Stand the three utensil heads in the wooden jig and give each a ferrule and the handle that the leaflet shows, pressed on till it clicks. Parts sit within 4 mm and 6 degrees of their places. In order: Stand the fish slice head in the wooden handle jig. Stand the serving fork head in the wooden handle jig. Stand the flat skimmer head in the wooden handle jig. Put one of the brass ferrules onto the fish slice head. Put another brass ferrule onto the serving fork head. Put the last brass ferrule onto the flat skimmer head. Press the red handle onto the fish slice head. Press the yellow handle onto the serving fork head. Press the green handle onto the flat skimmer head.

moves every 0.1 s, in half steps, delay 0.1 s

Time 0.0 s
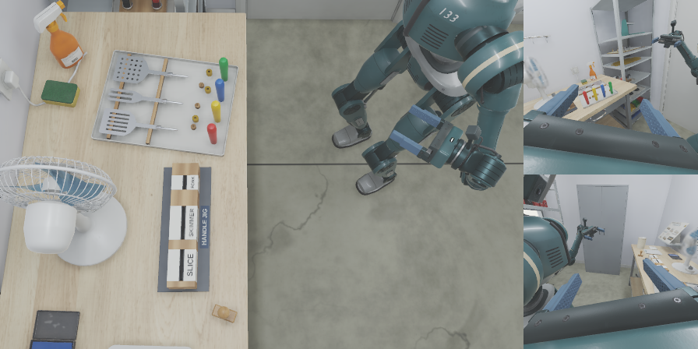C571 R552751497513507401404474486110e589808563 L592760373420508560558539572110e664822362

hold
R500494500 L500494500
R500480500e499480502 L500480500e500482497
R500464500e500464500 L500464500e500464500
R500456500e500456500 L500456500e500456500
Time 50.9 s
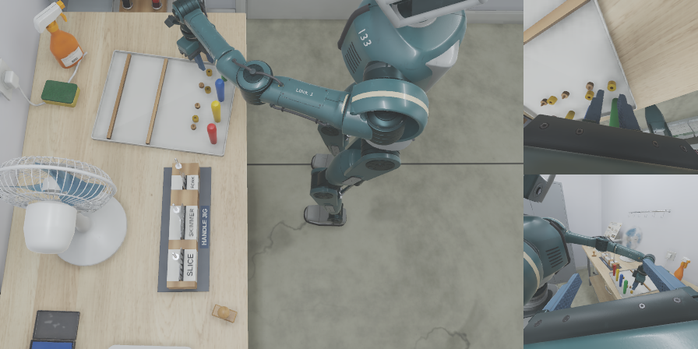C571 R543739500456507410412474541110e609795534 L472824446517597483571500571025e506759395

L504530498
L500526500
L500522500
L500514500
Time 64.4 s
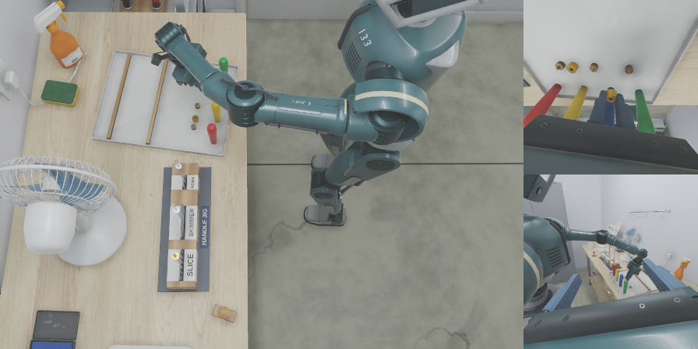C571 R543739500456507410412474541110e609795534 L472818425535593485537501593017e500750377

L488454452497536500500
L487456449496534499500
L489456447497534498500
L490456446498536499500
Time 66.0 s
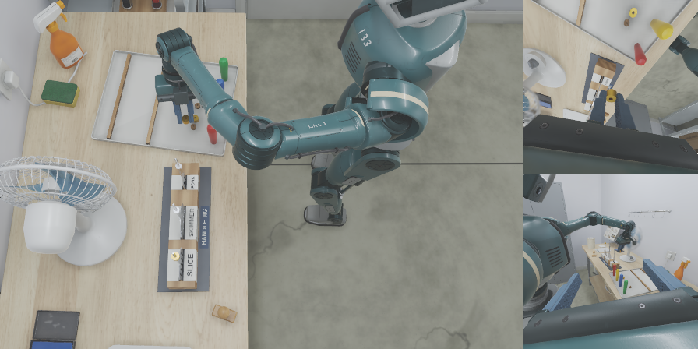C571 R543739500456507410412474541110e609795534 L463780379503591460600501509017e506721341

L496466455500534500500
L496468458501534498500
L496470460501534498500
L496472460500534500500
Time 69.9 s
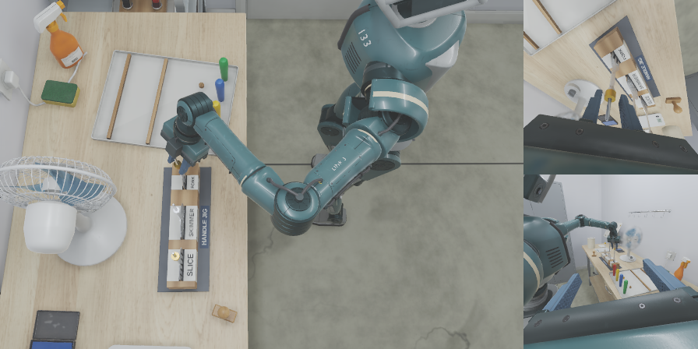C571 R542739500456507410412474541110e609795535 L459786352473593474569500428031e524728310

L531470532498496499500
L530474544494484501500
L523488551492472501500
L515504555490468500500e454476563
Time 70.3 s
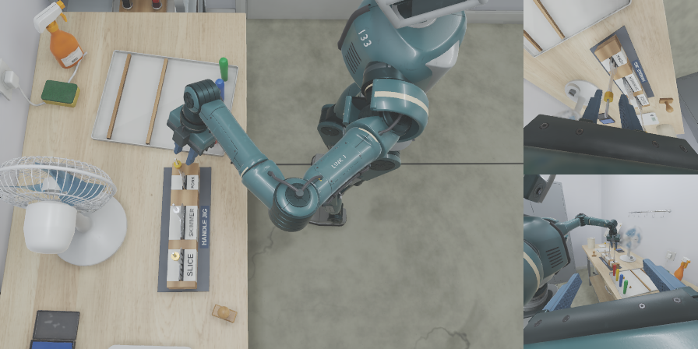C571 R543739500456507410412474541110e609795535 L464781358474592471573499432031e522725313

L507514559488466499497
L502524563490466500500
L498532568493466500500
L494540570492466501500
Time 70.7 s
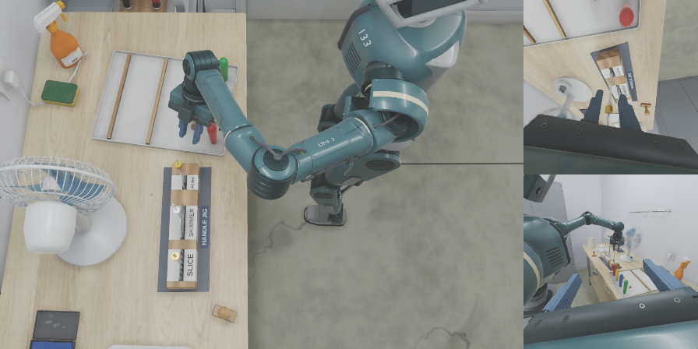C571 R543739500456507410412474541110e609795535 L466784371483589457588495453028e511722329

L492546573490466500497
L490554572492466501500
L490558569492468504500
L492564566492468504500
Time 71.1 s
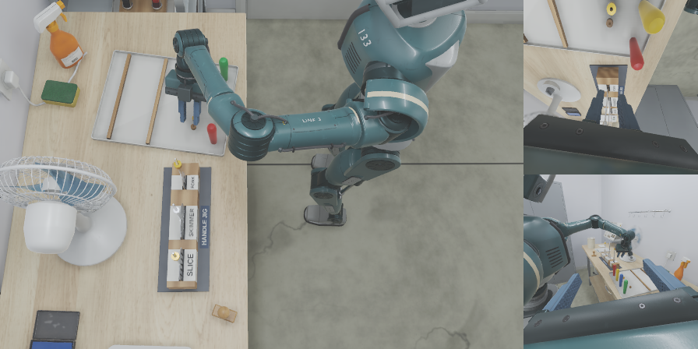C571 R542739500456507410412474541110e609795535 L464794387495585448597493479025e502728351

L493568561492468504500
L496570554492468504500
L499570546493468507500
L501566536493468507500
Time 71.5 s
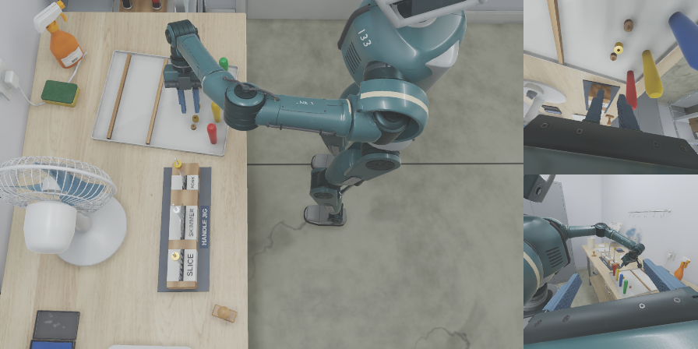C571 R542739500456507410412474541110e609795535 L463809401506581442600495505025e499741373

L503560527494468505500
L501536516496480502500
L499512504
hold
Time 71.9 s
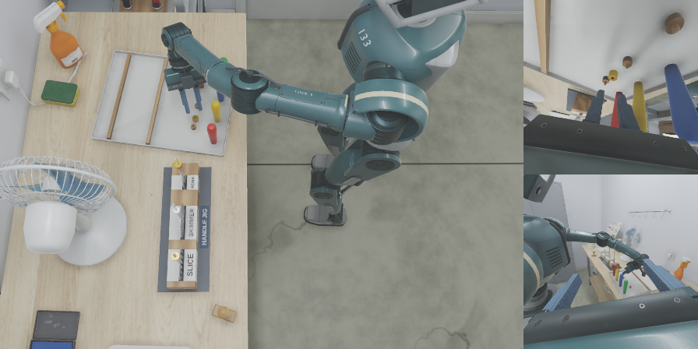C571 R542739500456507410412474541110e609795535 L464821407516579441597500526025e503752387

hold
L500522493
L501542486
L501540488499500502500
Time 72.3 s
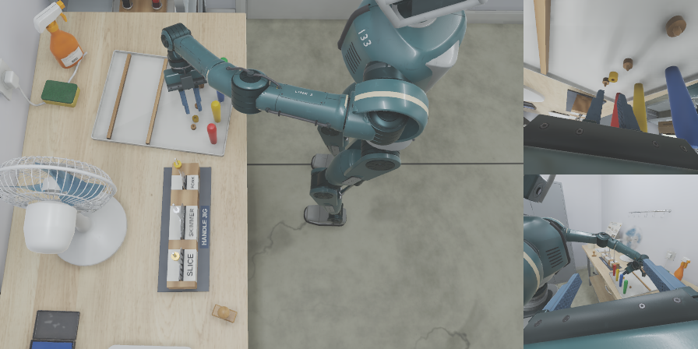C571 R543739500456507410412474541110e609795535 L464823407516579441597500526025e503754387

L501528496
L500524500
L499522502
L500516500
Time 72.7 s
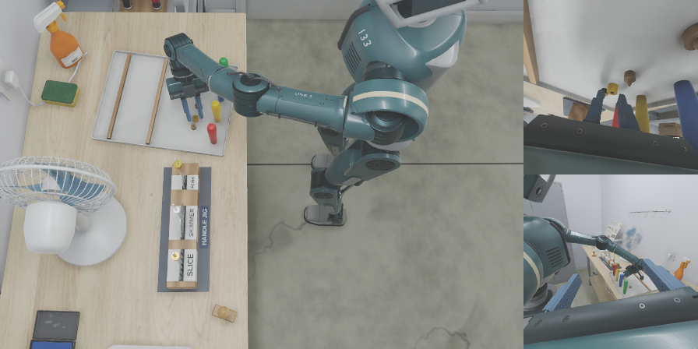C571 R543739500456507410412474541110e609795535 L464830405516579440597501526025e504758387

hold
hold
hold
L500498500500500500475
hold
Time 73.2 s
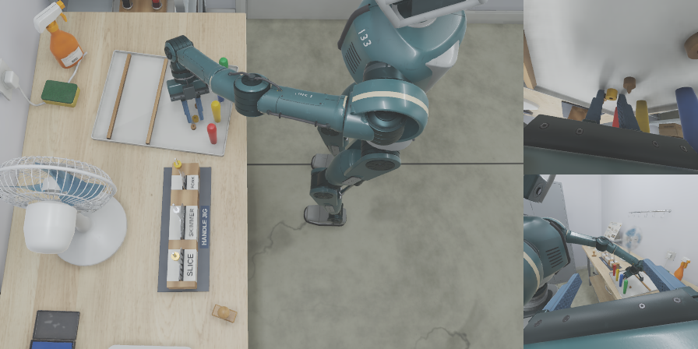C571 R543739500456507410412474541110e609795535 L464832405516579440597501526025e504759388

hold
hold
hold
hold
L498474499500504500500
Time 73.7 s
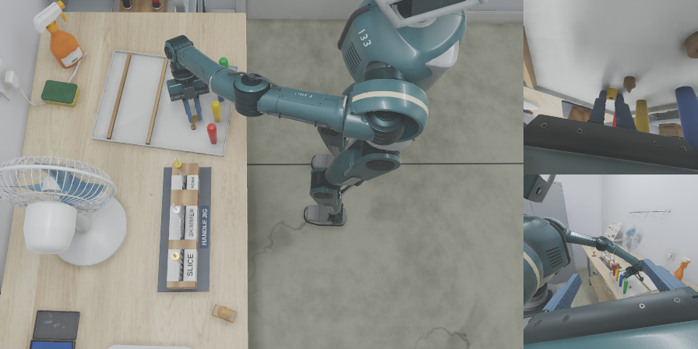C571 R542739500456507410412474541110e609795535 L464832405516579440597500526017e504759388

L494446495500508500500
L478430479500516500500
L462426460497526500500
L456422448496530502500
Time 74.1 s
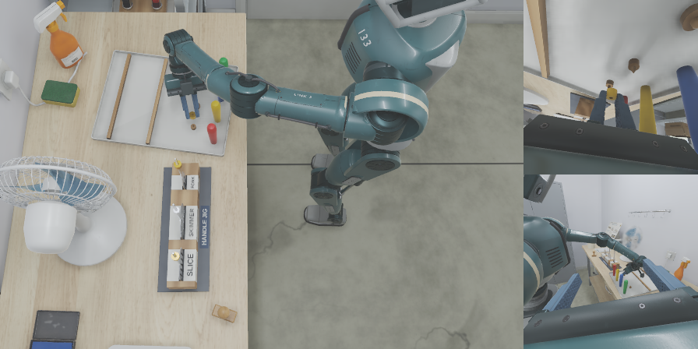C571 R543739500456507410412474541110e609795535 L462822403511579439598501519017e501752383

L456422441497530500500
L458422438496530499500
L462422436494532501500
L469422433496532502500
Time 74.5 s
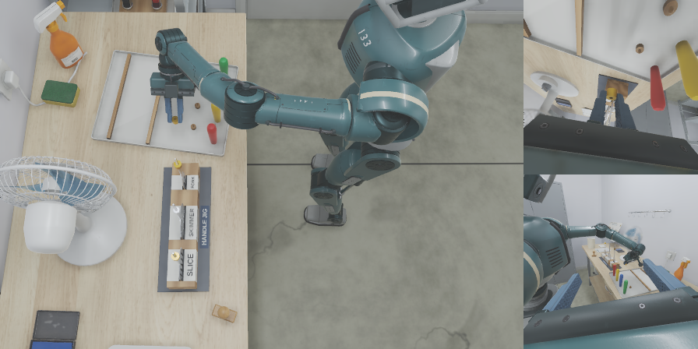C571 R542739500456507410412474541110e609795534 L452805390496577437600501495017e499738370

L474424430496532502500
L479426426497532500500e523438420
L488430425497532500500
L496432423497534500500
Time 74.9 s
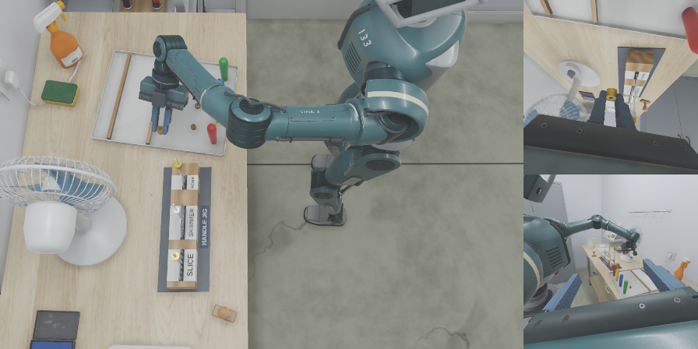C571 R542739500456507410412474541110e609795534 L446788375479576438595502470017e503724352

L504436419497534500500
L511442417498534499500
L519448415498534499500
L526456415500534497500
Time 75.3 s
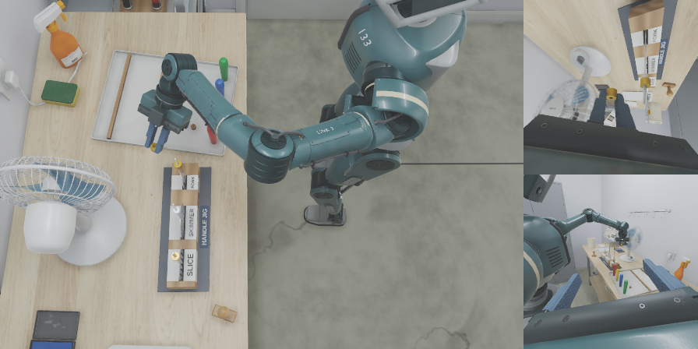C571 R542739500456507410412474541110e609795534 L446773357463575445584501446017e513716330

L535462414500532497500
L540472413502532497500
L539484415504532495500e591560408
L533498423502530497500
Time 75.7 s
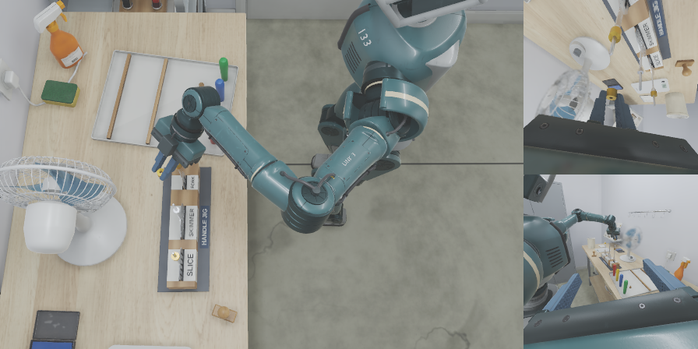C571 R543739500456507410412474541110e609795534 L453765338452576457567501426017e532719307

L526510437501528496500
L513520465500516497500
L504526488501504498500
L498518499
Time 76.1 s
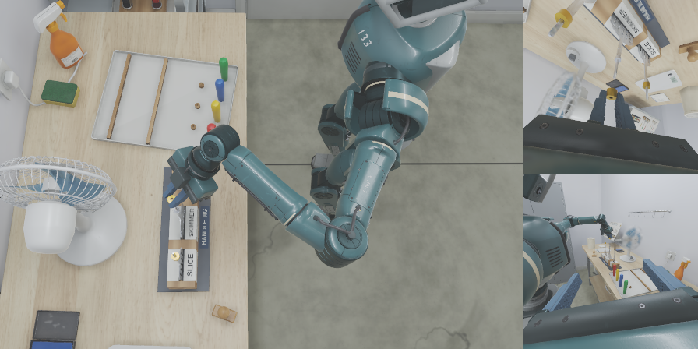C571 R543739500456507410412474541110e609795534 L459766325446578469551501414017e546731295

hold
hold
hold
L500506500
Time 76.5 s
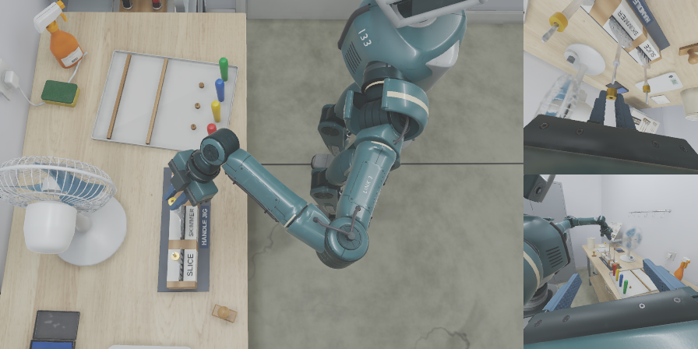C571 R543739500456507410412474541110e609795534 L459769324447579469551501414017e546732295

L497512500
L498516499
L500516500
L502516501
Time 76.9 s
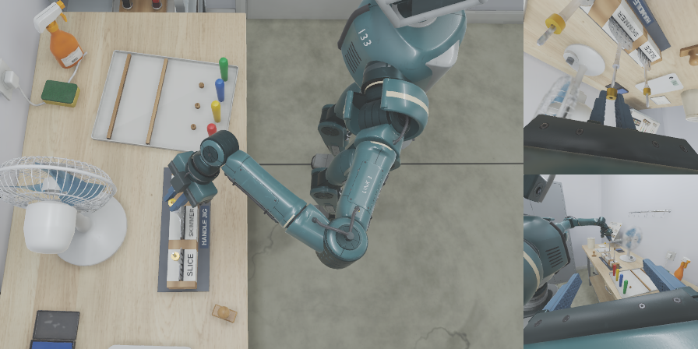C571 R542739500456507410412474541110e609795534 L458771324447579469551501414017e546733294

L500514500
L500508500
hold
hold
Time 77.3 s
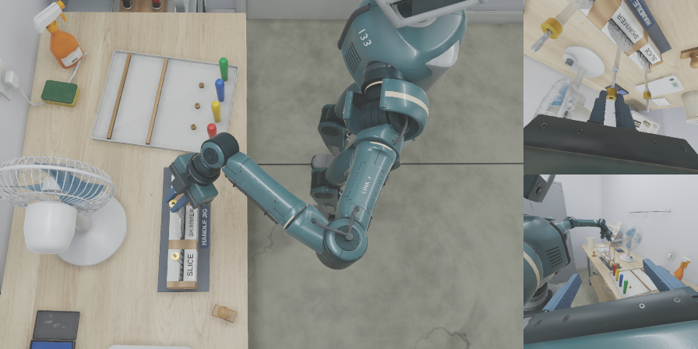C571 R542739500456507410412474541110e609795534 L458774325447579469551501414017e546733294

L500522500
L500544500
L498550499
L498546499498502499514
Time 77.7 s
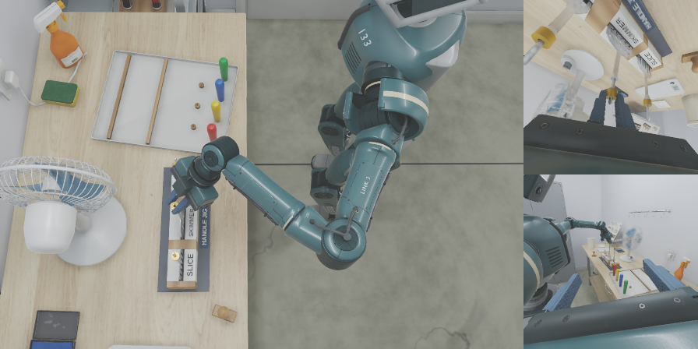C571 R542739500456507410412474541110e609795534 L458780325447579469551501414017e546734294

L500528500
L500508500500500500500
hold
hold
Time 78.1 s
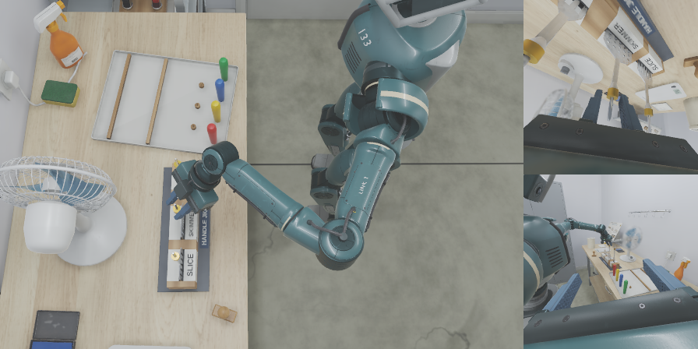C571 R543739500456507410412474541110e609795534 L458785324447579469551500414031e546735294

hold
L519486511
L536472526
L548482547501502498500
L551500566504502495504
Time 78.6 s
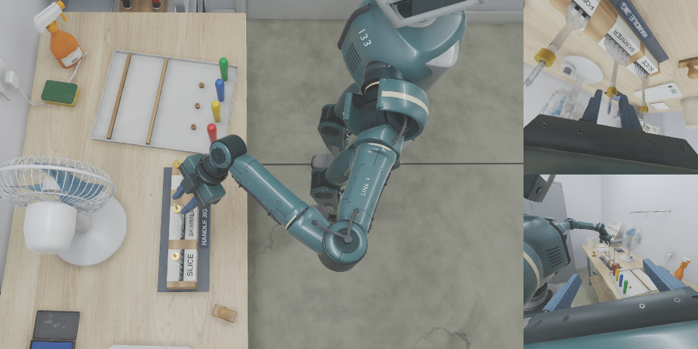C571 R543739500456507410412474541110e609795534 L463781328447579469551500414031e547736294

L549516579504502491500
L543524588504504491506
L538528591503504492500
L532530592503502492504
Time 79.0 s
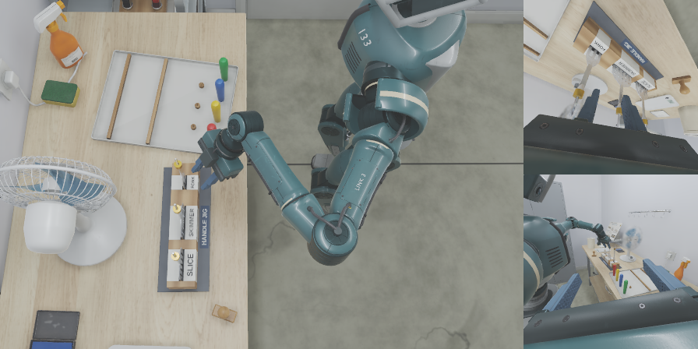C571 R542739500456507410412474541110e609795534 L474785346450582472549500413039e542733296

L528532594505502494500e431472551
L524532594504502495503e428472562
L519534593504502495500e426480572
L515536592
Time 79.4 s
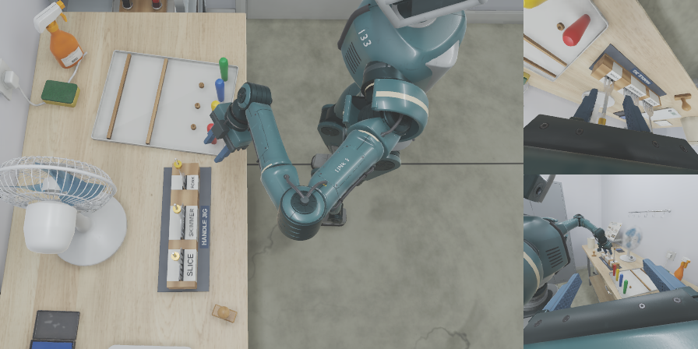C571 R543739500456507410412474541110e609795534 L480792367454585474548499412046e527727308

L512540593502500497500
L509544590502500497500
L504542577
L501540557503500500500
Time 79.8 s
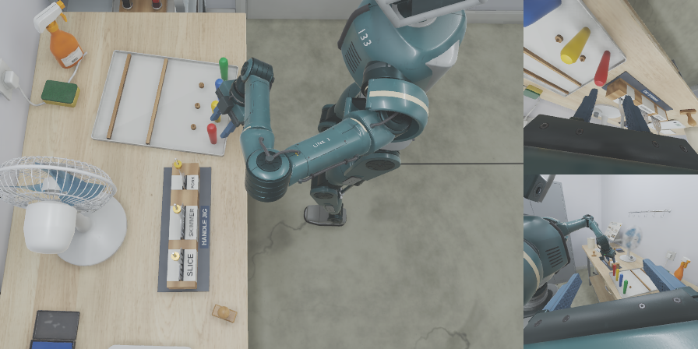C571 R542739500456507410412474541110e609795534 L483801386455586475548499412046e511727327

L499526532
hold
hold
hold
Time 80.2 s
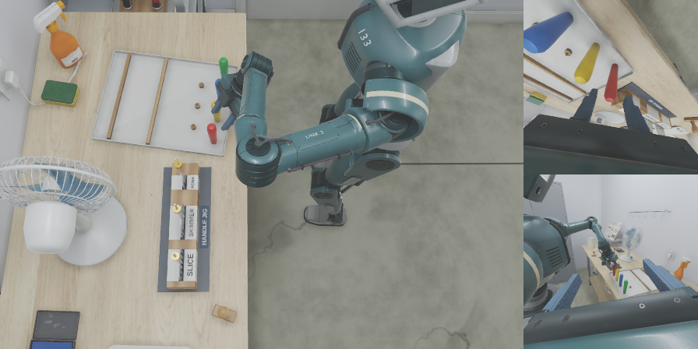C571 R542739500456507410412474541110e609795534 L483805392456586476548500412046e506730335

L481526486
L462552475
L463554476e500520493
L476538485
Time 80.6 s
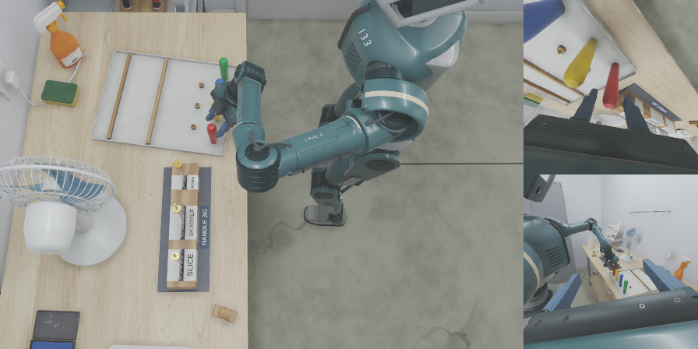C571 R542739500456507410412474541110e609795534 L478813389456586476548500412046e506733334

L489520495
hold
L498500499
hold
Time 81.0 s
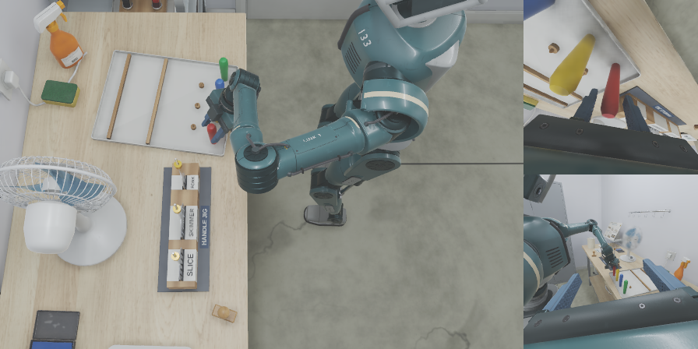C571 R543739500456507410412474541110e609795535 L476817388456586476548500412046e506735334

L500500500500500500460
L500500500500500500460
L500500500500500500460
L500500500500500500467
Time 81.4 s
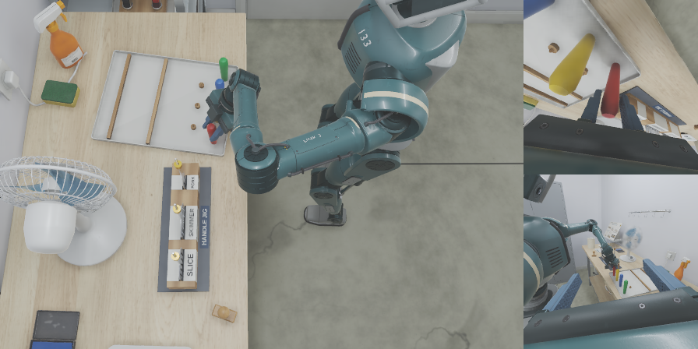C571 R542739500456507410412474541110e609795535 L476817387456586476548500412028e506735333

hold
hold
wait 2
L500470500
L501440496
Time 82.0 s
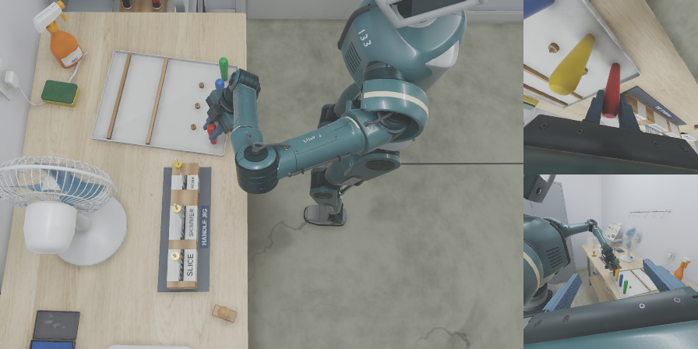C571 R542739500456507410412474541110e609795535 L476816387456586476548500412025e506735333

L502428477
L499426453
L498430434501502498500
L497432422
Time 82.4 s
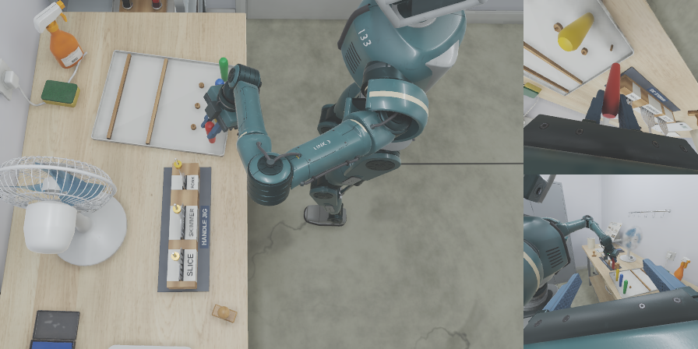C571 R542739500456507410412474541110e609795535 L475800380456587477547501412025e512728325

L496436416
L495438415
L495440415
L494442412498502499500e571508445
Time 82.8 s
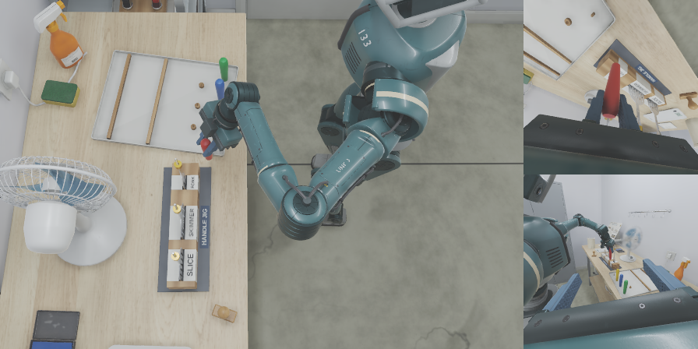C571 R543739500456507410412474541110e609795535 L474786362456587478547501412025e527726308

L494444409
L492446408
L489446409499500502500
L487446409499502502500
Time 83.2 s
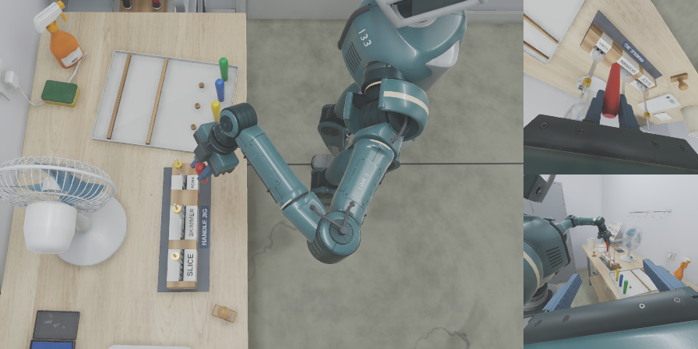C571 R543739500456507410412474541110e609795534 L472773342456587478546501411025e542730297

L485448411
L484450409
L481450410499502502500
L477450409
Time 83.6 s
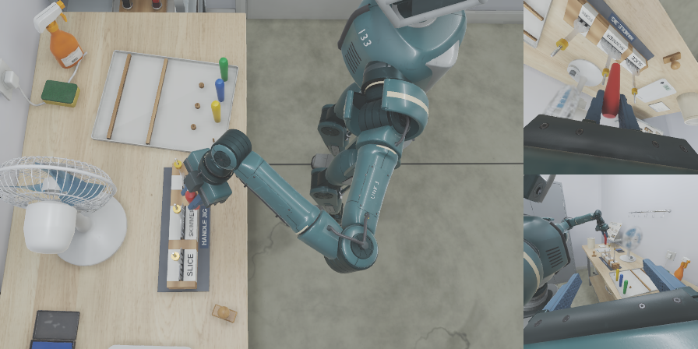C571 R543739500456507410412474541110e609795534 L469762322456587479545501410025e551736292

L473450411499502502500
L469454413499504502500
L466466424497504500500
L466480438
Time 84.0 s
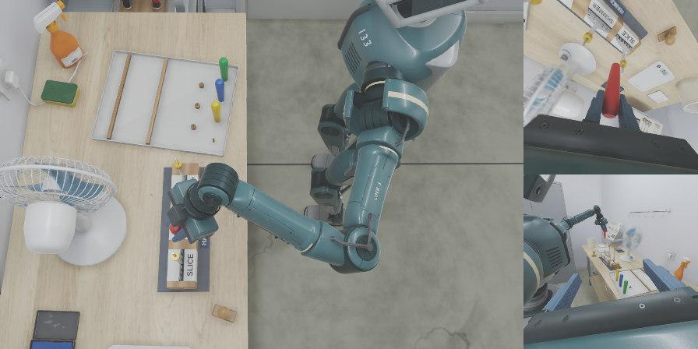C571 R542739500456507410412474541110e609795534 L462751303455587480542501409025e552736292

L477504466499502502500
L493520490
L498516499499500502500
hold
